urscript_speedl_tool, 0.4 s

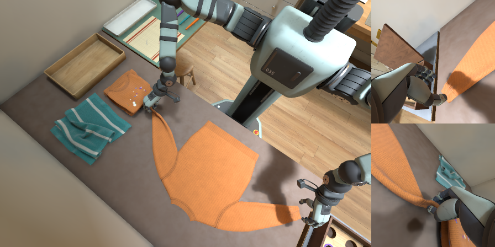R -107 813 396, 0 100 0, -87 0 -49, 0, tips 14 40 101, 17 51 106, 3 49 105, -11 46 102. L 501 734 -58, 0 100 0, -2 0 100, 44, tips 12 -11 104, 18 -67 105, 3 -67 105, -10 -68 102. Base. Camera 1616, 6 93 37, 100 -7 0

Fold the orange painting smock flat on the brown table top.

speedl(in_tool([0.000, 0.000, 0.000, 0.00, 0.00, 0.00]), a=5) # right
rq_move(155) # right
set_thumb([-0.002, -0.067, 0.011]) # right
set_index([0.003, 0.048, 0.006]) # right
set_middle([-0.001, 0.034, 0.004]) # right
set_ring([0.000, 0.027, 0.000]) # right
speedl(in_tool([0.000, 0.000, 0.000, 0.00, 0.00, 0.00]), a=5) # left
rq_move(114) # left
set_thumb([0.000, 0.000, 0.000]) # left
set_index([0.000, 0.000, 0.000]) # left
set_middle([0.000, 0.000, 0.000]) # left
set_ring([0.000, 0.000, 0.000]) # left
set_base([0.000, 0.000, 0.000])
